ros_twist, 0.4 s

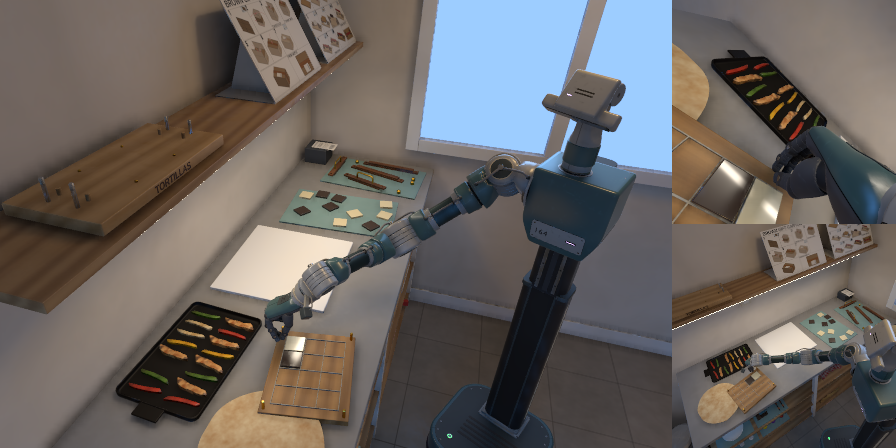R 655 -450 55, 1 0 -100, 59 -81 0, 0, tips 15 40 125, 24 51 125, 6 51 125, -10 40 66, -21 39 60. Base. Camera 1265 270 1009, -64 -56 -53, -67 74 3

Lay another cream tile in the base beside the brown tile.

twist: {linear: {x: -0.003, y: 0.004, z: -0.019}, angular: {x: 0.00, y: 0.00, z: 0.00}}
gripper: {position: 0.000}
thumb: {thumb_x: 0.003, thumb_y: 0.021, thumb_z: -0.009}
index: {index_x: -0.004, index_y: -0.012, index_z: -0.002}
middle: {middle_x: 0.000, middle_y: -0.010, middle_z: -0.005}
ring: {ring_x: 0.000, ring_y: 0.000, ring_z: -0.008}
little: {little_x: 0.001, little_y: 0.000, little_z: -0.008}
cmd_vel: {linear: {x: 0.000, y: 0.000}, angular: {z: 0.000}}
